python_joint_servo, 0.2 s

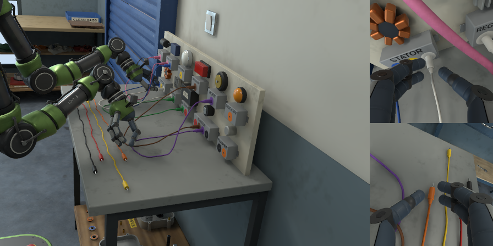R joints -35 6 108 -45 -97 159, 469 -153 48, -4 -82 -57, -89 -23 40, 20, tips 0 -19 145, 12 18 147, -12 18 146. L joints 21 18 94 41 -89 36, 705 349 60, 82 8 -57, -19 -90 -40, 20, tips 0 19 145, 12 -17 147, -12 -18 147. Torso joints 547. Base. Camera 229 -1190 580, 35 85 -39, 93 -34 9
right.servo_j([-0.612, 0.109, 1.879, -0.786, -1.699, 2.768])
right.gripper.move(0.020)
right.move_thumb(0.000, -0.019, 0.145)
right.move_index(0.012, 0.018, 0.147)
right.move_middle(-0.012, 0.018, 0.146)
left.servo_j([0.364, 0.315, 1.637, 0.723, -1.556, 0.634])
left.gripper.move(0.020)
left.move_thumb(0.000, 0.019, 0.145)
left.move_index(0.012, -0.017, 0.147)
left.move_middle(-0.012, -0.018, 0.147)
torso.move(0.547)
base.move(0.000, 0.000, 0.000)

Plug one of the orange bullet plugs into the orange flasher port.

left.servo_j([0.389, 0.273, 1.872, 0.731, -1.700, 0.764])
left.move_thumb(0.000, 0.020, 0.146)
